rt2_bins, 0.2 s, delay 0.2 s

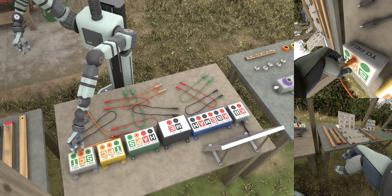R 351 -370 253, 6 54 -84, 99 -11 0, 14, tips 12 21 105, 13 58 105, 5 36 63, -9 34 56. L 718 244 94, 42 61 -67, -66 71 23, 15, tips 12 -21 104, 13 -60 105, 6 -37 60, -9 -34 55. Base. Camera 993 780 1238, -53 -25 -81, -43 90 0

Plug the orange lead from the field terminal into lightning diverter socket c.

0 128 128 128 128 128 128 211 128 128 128 128 128 128 128 128 128 128 128 128 124 124 134 128 128 128 210 128 128 128 128 128 128 128 128 128 128 128 128 128 128 128
